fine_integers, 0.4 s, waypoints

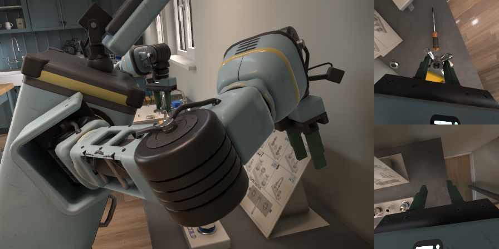R 464 -359 315, 29 -8 -95, 1 -100 8, 48. L 312 355 267, 1 2 -100, -68 73 1, 34. Base. Camera 118 -865 570, 22 93 -29, 97 -25 -7
46418,-35930,31545,30281,372,4508,4755,31217,35518,26720,-11453,29107,175,3404,0,0,0

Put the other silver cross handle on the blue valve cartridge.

46422,-35948,31546,30289,373,4517,4755,31631,20927,26604,-11573,29166,126,2452,-1,8,0
